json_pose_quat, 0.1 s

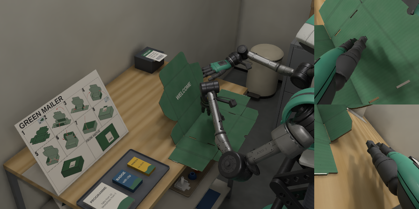R 617 -287 795, 23 32 -92, 54 74 40, 30, tips 55 104 74, 27 143 97, 4 153 102, -18 144 97, -39 120 89. L 466 71 841, 10 36 -93, -6 93 36, 30, tips 55 -104 75, 27 -143 97, 4 -153 102, -18 -145 98, -39 -121 88. Base. Camera -69 1288 1954, 43 -67 -60, -85 -53 -1
{"right": {"position": [0.617, -0.287, 0.795], "rotation": [0.062, 0.303, 0.931, 0.192], "gripper": 0.030, "thumb": [0.055, 0.104, 0.074], "index": [0.027, 0.143, 0.097], "middle": [0.004, 0.153, 0.102], "ring": [-0.018, 0.144, 0.097], "little": [-0.039, 0.120, 0.089]}, "left": {"position": [0.466, 0.071, 0.841], "rotation": [0.053, -0.020, 0.981, 0.185], "gripper": 0.030, "thumb": [0.055, -0.104, 0.075], "index": [0.027, -0.143, 0.097], "middle": [0.004, -0.153, 0.102], "ring": [-0.018, -0.145, 0.098], "little": [-0.039, -0.121, 0.088]}, "base": [0.000, 0.000, 0.000]}

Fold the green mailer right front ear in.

{"right": {"position": [0.558, -0.298, 0.797], "rotation": [0.060, 0.291, 0.935, 0.193], "little": [-0.040, 0.123, 0.085]}, "left": {"position": [0.457, 0.070, 0.825], "rotation": [0.054, -0.016, 0.981, 0.185], "gripper": 0.029, "ring": [-0.017, -0.145, 0.098], "little": [-0.040, -0.123, 0.085]}}
